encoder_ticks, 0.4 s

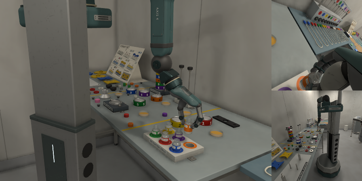R joints 94 75 103 -35 0, 40 -499 102, 0 1 -100, -7 -100 -1, 23, tips 15 28 124, 24 66 125, 6 66 125. Torso joints 980. Base. Camera -742 -731 444, 83 48 -27, 51 -86 1
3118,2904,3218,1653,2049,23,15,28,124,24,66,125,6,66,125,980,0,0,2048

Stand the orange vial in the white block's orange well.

3133,2972,3131,1672,2048,9,16,37,122,23,61,124,6,63,124,980,0,0,2048
